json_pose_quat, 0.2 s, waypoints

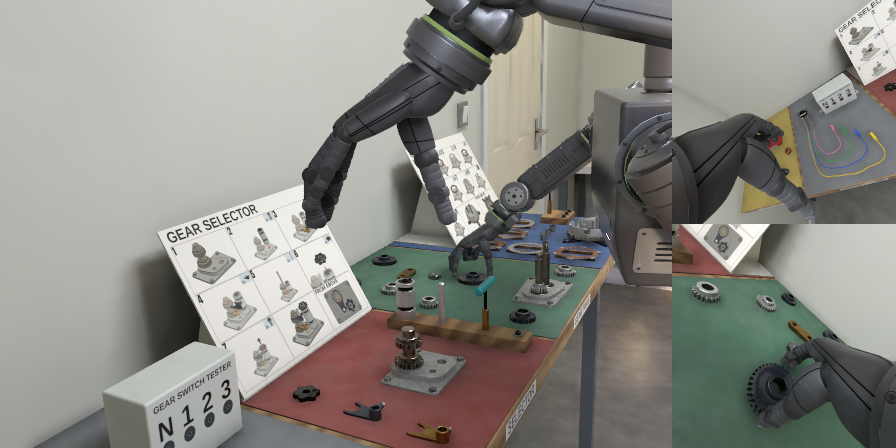R 332 -524 21, 1 12 -99, 100 -7 0, 69, tips 13 0 106, 20 81 106, 5 82 106, -8 34 55, -18 33 49. L 347 449 397, 0 0 -100, -100 0 0, 81, tips 13 10 103, 18 -89 104, 3 -90 105, -11 -90 102, -24 -88 86. Base. Camera 249 941 514, 26 -93 -24, -97 -25 -6
{"right": {"position": [0.332, -0.524, 0.021], "rotation": [0.041, -0.730, -0.680, -0.047], "gripper": 0.069, "thumb": [0.013, 0.000, 0.106], "index": [0.020, 0.081, 0.106], "middle": [0.005, 0.082, 0.106], "ring": [-0.008, 0.034, 0.055], "little": [-0.018, 0.033, 0.049]}, "left": {"position": [0.347, 0.449, 0.397], "rotation": [0.001, 0.707, -0.707, 0.000], "gripper": 0.081, "thumb": [0.013, 0.010, 0.103], "index": [0.018, -0.089, 0.104], "middle": [0.003, -0.090, 0.105], "ring": [-0.011, -0.090, 0.102], "little": [-0.024, -0.088, 0.086]}, "base": [0.000, 0.000, 0.000]}

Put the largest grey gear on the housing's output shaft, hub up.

{"right": {"position": [0.332, -0.523, 0.012], "rotation": [0.041, -0.734, -0.677, -0.043], "gripper": 0.060, "thumb": [0.013, 0.000, 0.104], "index": [0.020, 0.073, 0.105], "middle": [0.005, 0.073, 0.105], "ring": [-0.009, 0.034, 0.056], "little": [-0.018, 0.033, 0.050]}, "left": {"rotation": [0.001, 0.707, -0.707, 0.001]}}
